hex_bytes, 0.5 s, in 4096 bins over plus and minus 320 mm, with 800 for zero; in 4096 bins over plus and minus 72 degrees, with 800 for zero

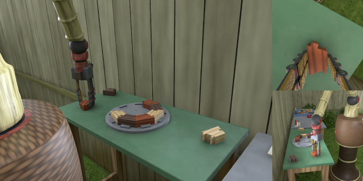R -270 383 975, 0 100 0, -97 0 26, 46. Base. Camera 416, -2 33 94, 100 5 0

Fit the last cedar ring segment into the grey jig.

8107D16BE8068028E8BA5800800800
